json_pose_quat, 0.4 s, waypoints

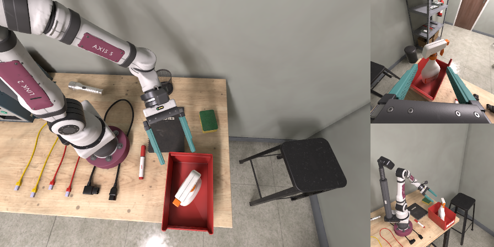R 162 -268 256, -27 -79 -55, -95 32 0, 75. Camera 99 -383 715, 27 33 -91, 75 -66 -2
{"arm": {"position": [0.162, -0.268, 0.256], "rotation": [0.386, 0.511, -0.716, 0.279], "gripper": 0.075}}

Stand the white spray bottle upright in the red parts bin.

{"arm": {"position": [0.165, -0.261, 0.273], "rotation": [0.388, 0.510, -0.716, 0.279], "gripper": 0.080}}
